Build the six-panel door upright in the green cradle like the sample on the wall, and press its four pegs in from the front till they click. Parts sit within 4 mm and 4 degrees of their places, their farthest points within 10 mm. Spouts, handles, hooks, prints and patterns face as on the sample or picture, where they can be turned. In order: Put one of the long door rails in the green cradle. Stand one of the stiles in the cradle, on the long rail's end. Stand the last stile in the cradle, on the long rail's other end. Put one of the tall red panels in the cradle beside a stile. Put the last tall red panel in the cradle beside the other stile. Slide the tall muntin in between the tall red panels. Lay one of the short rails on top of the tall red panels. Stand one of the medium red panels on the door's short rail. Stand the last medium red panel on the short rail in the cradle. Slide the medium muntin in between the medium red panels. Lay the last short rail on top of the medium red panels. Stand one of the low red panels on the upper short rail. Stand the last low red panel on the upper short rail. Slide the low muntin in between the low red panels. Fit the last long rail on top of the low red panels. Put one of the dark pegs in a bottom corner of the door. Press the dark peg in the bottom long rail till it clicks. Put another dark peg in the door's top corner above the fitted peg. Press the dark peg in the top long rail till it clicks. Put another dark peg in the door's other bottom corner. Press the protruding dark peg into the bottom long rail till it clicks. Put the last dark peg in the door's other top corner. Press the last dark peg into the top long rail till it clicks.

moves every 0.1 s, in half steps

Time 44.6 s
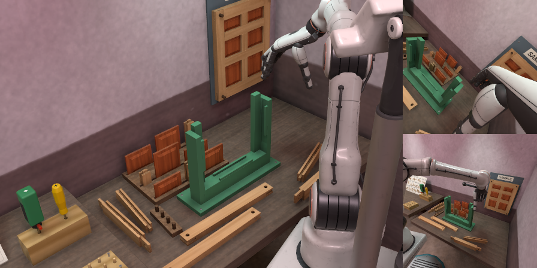C534 R558692616500600500417500556136t521485675i530648677m506649678r482650673l460647646e572619500

R499498498
hold
Ri501500500m501500500r500485502l500497502
Ri503500500m502500500r501441491l502469509
Ri503500500m503500500r502416458l509424494
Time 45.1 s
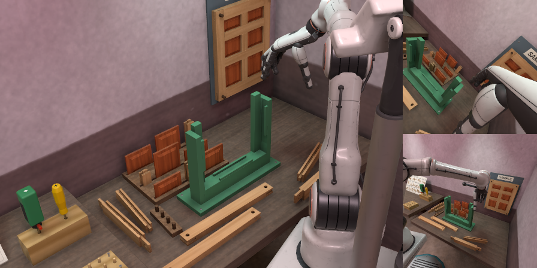C534 R558692616500600499417500556136t521485675i532648677m507649678r483608670l461626654e572619500

Rr503430424l511414454
Rr501468434l507445436
Rr501494466l501486451
Ri501500500r501500492l499502478
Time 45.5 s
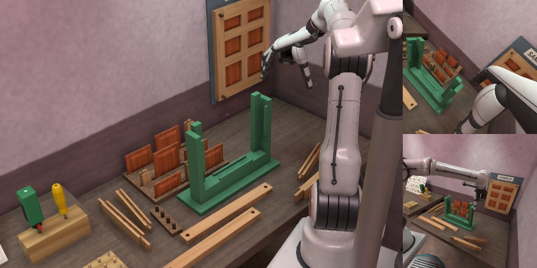C534 R558692616500600500417500556136t521484675i533648677m509649678r485557596l469555591e572619500

Ri501498501r501500497l501501492
R487500494500496500500t500506501i500491501m500494500l501500495
R469502491501492502500t500511502i500486501m500488500l501500498
R443508486499486503500t500512501i500488500m500488500
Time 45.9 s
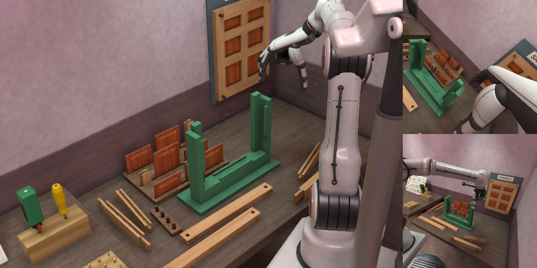C534 R555692615499600500416499554129t521490676i533638679m509643678r486557594l470555585e572619500

R420512482499480503500t500513500i500490499m500488500
R405518477498476505500t500510500i500489500m500488500
R402520474498474505500t500511500i500488500m500488500
R404524473497474503500t500512500i500487500m500488500
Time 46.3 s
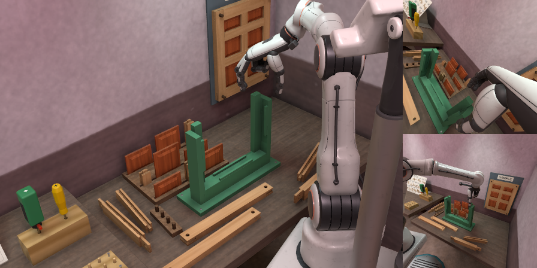C534 R533697610497600497407498536096t521507677i533622678m509625678r486557594l470555585e568619501

R403528471497474503500t500511500i500488500m500488500
R404530469497474503500t500510500i500488500m500488500
R406532468497474503500t500510500i500488500m500488500
R406532468497474503500t500510500i500488500m500488500
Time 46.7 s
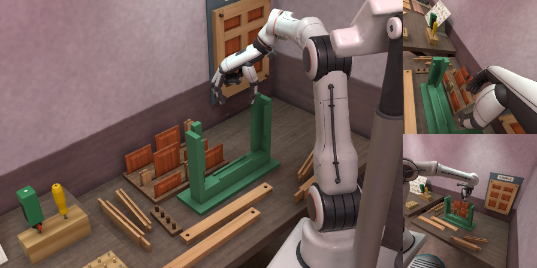C534 R512704603497600494401498517067t521520677i533606678m509610678r486557594l470555585e563621505

R406534468497476503500t500510500i500488500m500488500
R410534467497476503500t500510500i500495500m500488500
R408536463499476503500t500510500i500495500m500495500
R408536463499476503500t500510500m500495500
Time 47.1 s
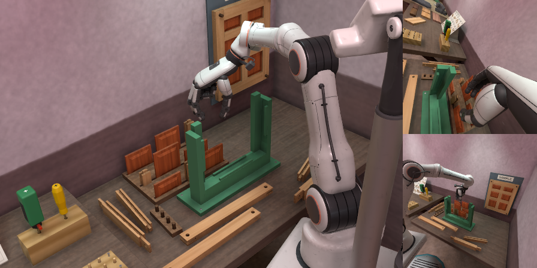C534 R494711597498600492400498500046t521531677i533598678m509598678r486557594l470555585e556624510

R412534461499478503500t500508498i500493499m500495498r500501499l500500498
R410536458500478504500t500501500i500499500m500497500r500501500l501500500
R414536456500478504500t500504499i500498499m500498499
R415536454499478503500t501515496i499494498m500494498r500500497l501501498
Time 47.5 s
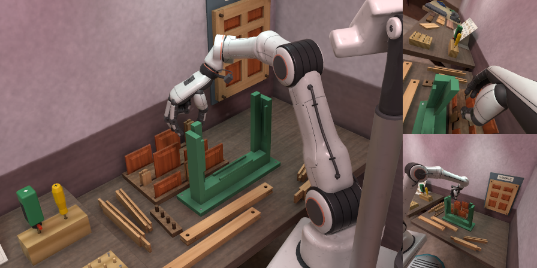C534 R472720587499600491402497480034t522538676i533593677m509594677r486557593l470555585e548628514

R416536451501478502500t500501500i500501500m500501500r500500501l500501500
R421536447501480502500t500503500i500499500m500499500r500500499l500500499
R424536444501482502500t499491503i501505502m500504502r500500502l500499502
R425536439501482504500
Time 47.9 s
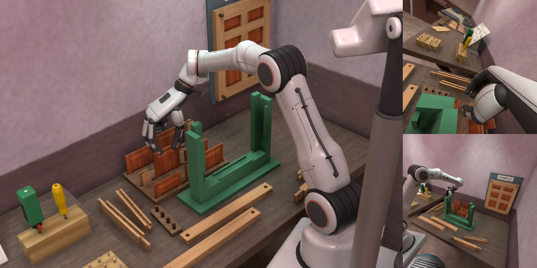C534 R454729575500600491406497465032t521541676i534593678m509594677r486557593l470555584e538632516

R428536436503482503500l500500501
R428538431503484503500i500501500
R431538433503484503500
R435540433503484503500
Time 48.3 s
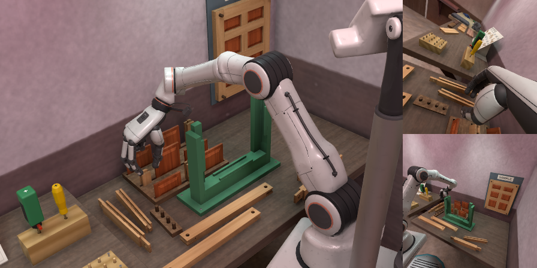C534 R440737562501600493411498454036t521538677i534595678m509595678r486557594l469555585e529635514

R436544429503484503500
R439546432503484503500
R440550433503482503500
R448556443505482502500
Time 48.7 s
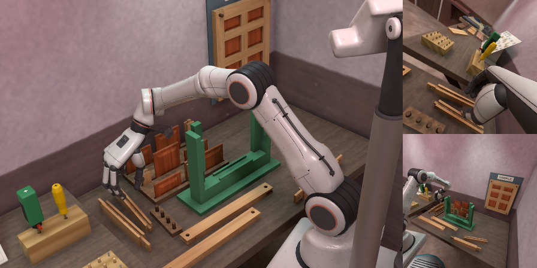C534 R424749546501600496419499441036t521538677i534595678m509595678r486557594l469555585e520640512

R456562448505484502500
R471554464505488502500
R487536484503492503500
R498522494
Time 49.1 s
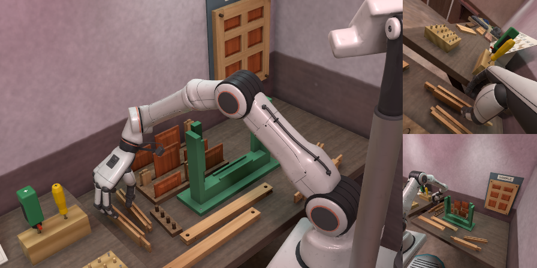C534 R418759539502600500424501435036t521538677i534595678m509595678r486557594l469555585e513645511

R502510499
R503502501
hold
hold
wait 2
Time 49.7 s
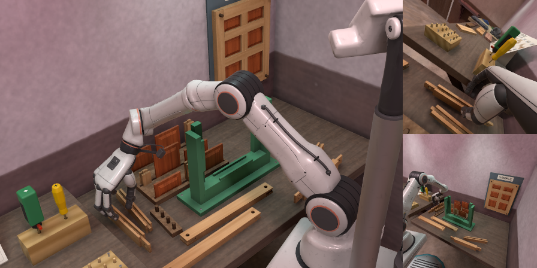C534 R418761539501600499424500435036t521538677i534595678m509595678r486557594l469555585e512646511

hold
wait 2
R503512503t500502500i500499500
R502528506t501506498i500497499m500498499r500500499l501500499
R501544504t500502500i500497500m500498500r499500500l501500500
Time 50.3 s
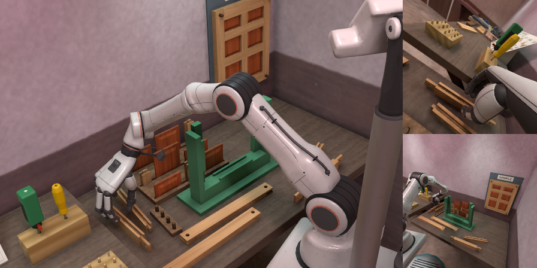C534 R419764540501600499424500435033t521540677i534594678m509594678r486557594l470555585e511648512

R501546502t500505499i500498499m500498499r500500499l500500499
R502540499t501509498i499496499m500496499r500501496l500501497
R502524499t500499500i500501500m501500500r500500501l501500500
R502510499i500501501r500500502l501500501
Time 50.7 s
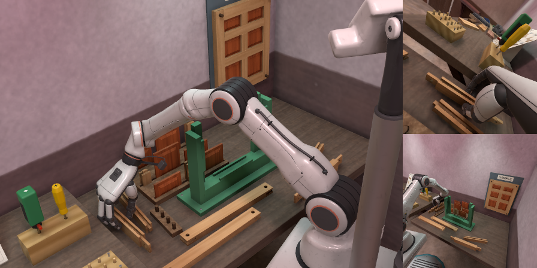C534 R418773540501600499424500435026t522544676i533592677m509592677r486557592l470556583e509652514

R502502499t499493502m500502501
Rt500497501
Rt500499500
Rt501512500i497493500m497492501
Rt503524496i497485495m497485493
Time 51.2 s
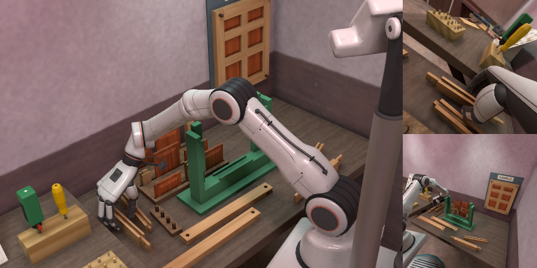C534 R418773540501600499424500435028t521542677i533591678m508591678r486557594l470556584e509652514

Rt503524495i497484495m498485493
Rt504530491i498484495m499485493
Rt505534488i498485494m500485492
hold
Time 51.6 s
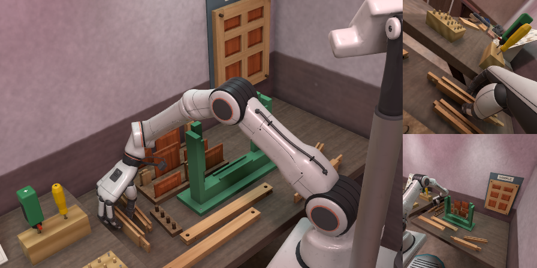C534 R418773540501600499424500435018t522547678i530587677m504586676r486557594l470556584e509652514

Rt504533488
Ri499483494m502486493
hold
hold
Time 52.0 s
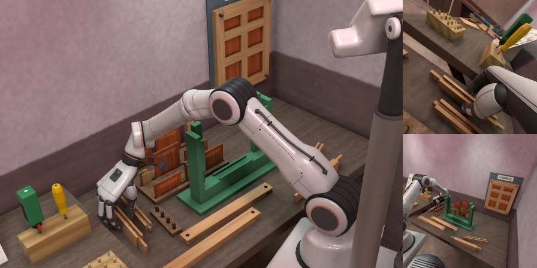C534 R418773540501600499424500435018t523547678i530587677m504585675r486557594l470556584e509652514

R503482501
R504462500501502502500
R509438501503506503500
R517420500505512502500
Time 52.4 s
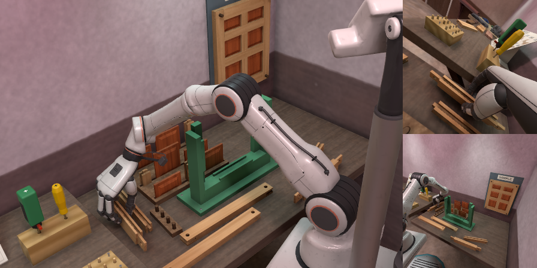C534 R419766540500600500423500436018t523547678i530587677m505585675r486557594l470556584e512647512

R529406502507516502500
R538398504509518501500
R547398505509518501500
R554398507507518502500
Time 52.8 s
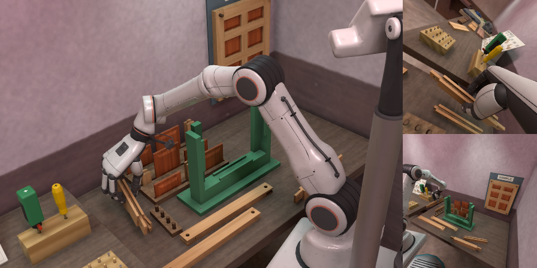C534 R425748541498600506416502446018t523547678i530587677m505585675r486557594l470556584e526631503

R560404506507518502500
R563408508507518502500
R568410508507520502500
R568412508509520501500
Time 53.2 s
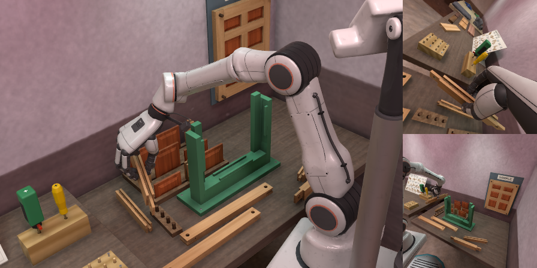C534 R438727543497599512409502459018t523547678i530587677m505585675r486557594l470556584e543619491

R572414508510520503500
R576416509510522503500
R579422510508522503500
R582424511508524503500
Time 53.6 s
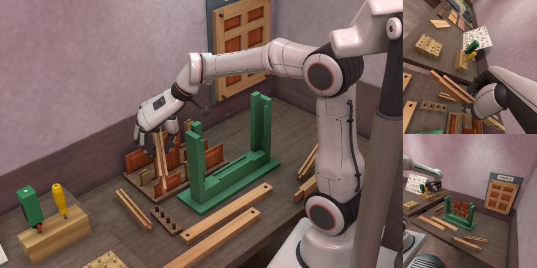C534 R454709545496598520403501474018t523547678i530587677m505585675r486557594l470556584e561614476

R587432513508526503500
R592440516505528502500
R598458520503532501500
R602478525499536503500
